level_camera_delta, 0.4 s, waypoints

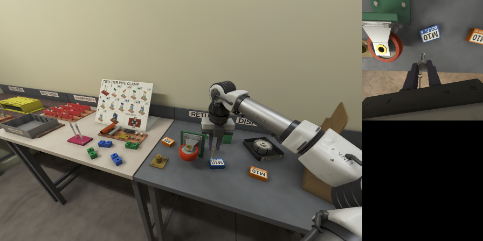R 131 355 414, 0 100 0, 100 0 -5, 20. Base. Camera 515, 0 49 87, 100 0 0

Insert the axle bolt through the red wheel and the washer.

R495456504500474500480
